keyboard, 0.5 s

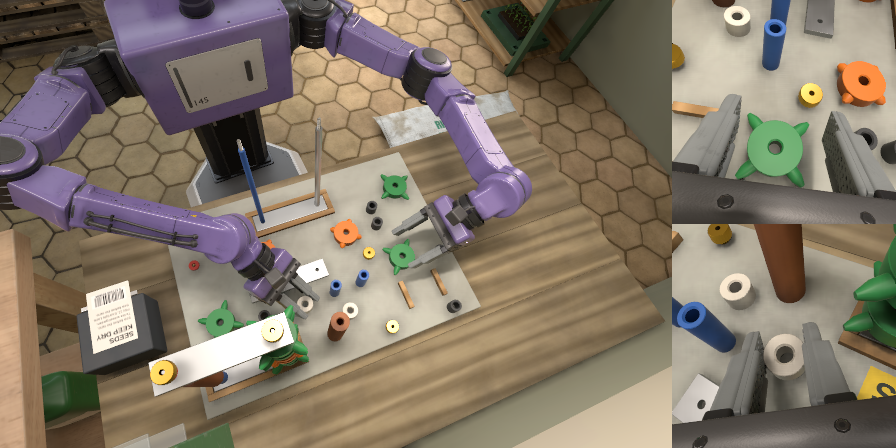R -17 733 148, 65 64 -41, -53 0 -85, 31. L 188 699 260, -71 64 -29, -37 0 93, 66. Base. Camera 786, 5 91 40, 100 -6 0

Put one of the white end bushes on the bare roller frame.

R> d6 r101 w45 q7 x10
